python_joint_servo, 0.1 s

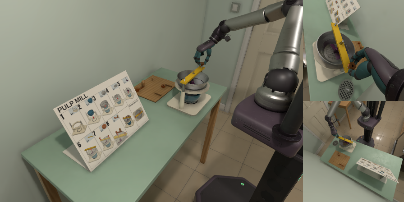R joints 63 47 53 88 1 54 -83, 537 -127 227, -1 1 -100, 50 87 0, 21, tips 15 28 124, 24 64 125, 6 65 125, -10 43 56, -22 42 51. Torso joints 725. Base. Camera -158 860 719, 64 -53 -56, -64 -77 1
arm.servo_j([1.100, 0.815, 0.930, 1.544, 0.023, 0.942, -1.440])
arm.gripper.move(0.021)
arm.move_thumb(0.015, 0.028, 0.124)
arm.move_index(0.024, 0.064, 0.125)
arm.move_middle(0.006, 0.065, 0.125)
arm.move_ring(-0.010, 0.043, 0.056)
arm.move_little(-0.022, 0.042, 0.051)
torso.move(0.725)
base.move(0.000, 0.000, 0.000)

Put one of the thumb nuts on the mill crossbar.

arm.servo_j([1.100, 0.820, 0.928, 1.546, 0.020, 0.936, -1.444])
arm.gripper.move(0.006)
arm.move_thumb(0.016, 0.046, 0.119)
arm.move_index(0.022, 0.055, 0.122)
arm.move_middle(0.006, 0.056, 0.122)
arm.move_ring(-0.010, 0.044, 0.056)
